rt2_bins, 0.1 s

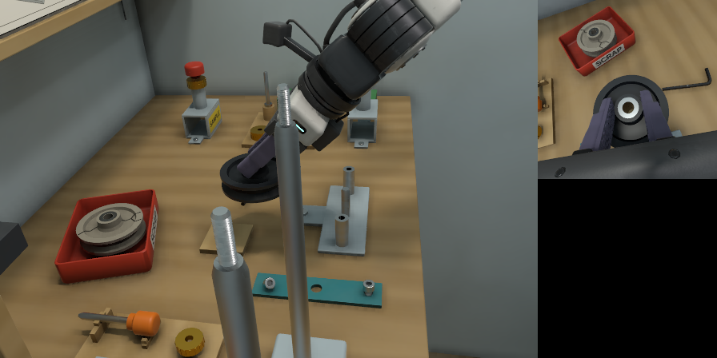R 812 205 121, 67 23 -71, 33 -94 0, 31. Base. Camera 458 613 421, 54 -66 -52, -80 -59 -8

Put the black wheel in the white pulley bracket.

0 117 116 128 128 128 125 255 128 128 128
